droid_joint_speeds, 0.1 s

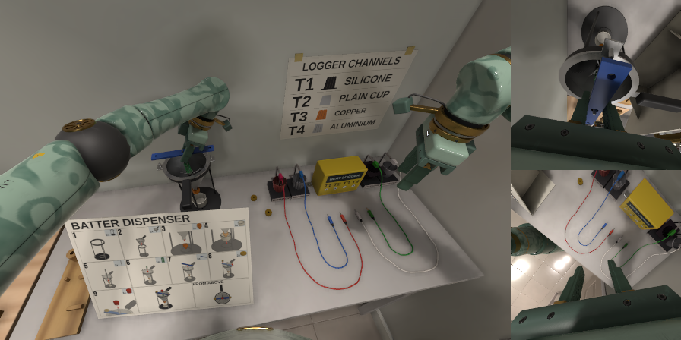R joints 68 66 -55 116 -136 126 -62, 395 -323 1205, 4 8 -100, 90 -45 0, 44. L joints 81 5 -88 39 112 -135 6, 565 210 1109, -13 50 -85, -97 -23 1, 24. Torso joints 500. Base. Head 0 47. Camera 104 -1 1538, 68 0 -73, -1 -100 0

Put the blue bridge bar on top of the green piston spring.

[0.00, 0.00, 0.00, 0.00, 0.00, 0.00, 0.00, 0.60, 0.00, 0.06, -0.01, 0.11, 0.04, -0.03, 0.07, 0.81, 0.000, 0.000, 0.000, 0.00, 0.00, 0.00]
